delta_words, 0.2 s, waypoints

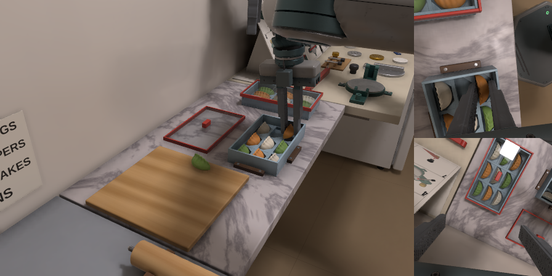R 131 248 1058, 0 100 0, -20 0 -98, 128. L 206 441 807, 12 99 -7, 86 -14 -49, 20. Camera 473, 0 50 86, 100 0 0

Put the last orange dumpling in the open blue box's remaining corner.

R right 0 tipaway 0 L left 1 down 4 tipaway 0 close 1
